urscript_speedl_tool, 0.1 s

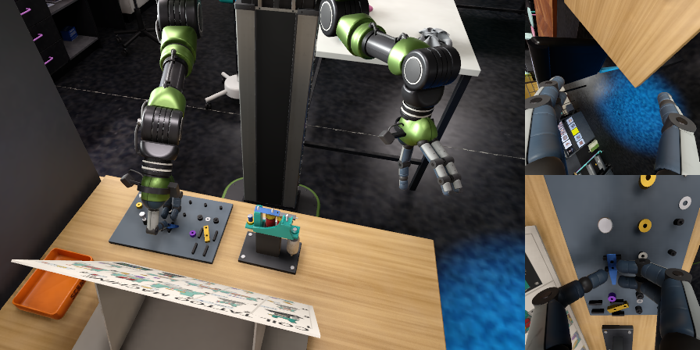R -216 652 474, -1 100 -5, 22 5 97, 11, tips 0 -15 130, 12 13 130, -12 14 130. L 342 525 480, 20 72 -66, -21 70 69, 126, tips 0 75 145, 12 -74 147, -12 -74 147. Base. Camera 1533, 1 72 69, 100 -1 0

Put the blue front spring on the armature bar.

speedl(in_tool([-0.001, -0.001, 0.026, 0.00, 0.00, 0.00]), a=5) # right
rq_move(232) # right
set_thumb([0.000, 0.000, 0.000]) # right
set_index([0.000, 0.000, 0.000]) # right
set_middle([0.000, 0.000, 0.000]) # right
speedl(in_tool([0.000, 0.000, 0.000, 0.00, 0.00, 0.00]), a=5) # left
rq_move(0) # left
set_thumb([0.000, 0.000, 0.000]) # left
set_index([0.000, 0.000, 0.000]) # left
set_middle([0.000, 0.000, 0.000]) # left
set_base([0.000, 0.000, 0.00])
